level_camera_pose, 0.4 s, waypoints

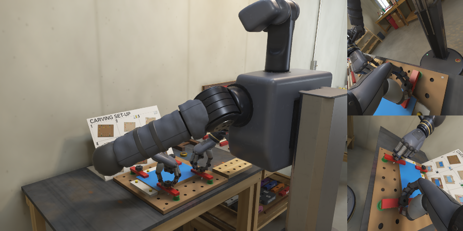R 127 574 1206, 0 100 0, -98 0 -18, 25, tips 14 26 124, 23 65 125, 6 66 125, -10 41 57, -22 41 52. L -23 574 1072, 0 100 0, -100 0 -7, 25, tips 15 -27 124, 24 -66 125, 6 -68 125, -10 -41 57, -22 -41 51. Base. Camera 628, 0 26 96, 100 0 0
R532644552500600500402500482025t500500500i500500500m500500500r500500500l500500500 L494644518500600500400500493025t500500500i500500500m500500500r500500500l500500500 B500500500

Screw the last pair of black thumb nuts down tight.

R532644551500600500419500558010t504518495i499489497m500491497r499502499l500501499 L495643518500600500428500569010t501481494i498509498m500507498r499499499
